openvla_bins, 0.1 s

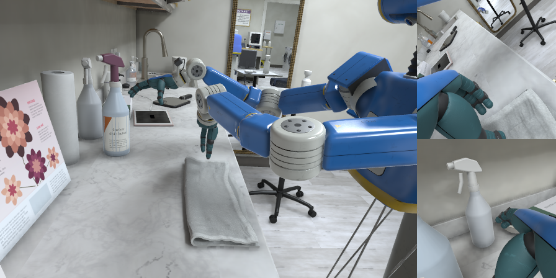R -233 -138 1112, -51 79 -33, -78 -27 56, 96, tips 15 -36 106, 21 129 107, 4 131 108. L -3 39 993, -7 94 34, 12 34 -93, 39, tips 15 -20 124, 21 -74 125, 4 -74 125. Base. Camera 1349, 8 -94 -34

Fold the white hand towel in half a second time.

128 128 128 128 128 128 255 128 128 128 128 128 128 128 128 128 128 135 131 128 128 128 102 128 128 128 128 128 128 128 128 128 128 128 128
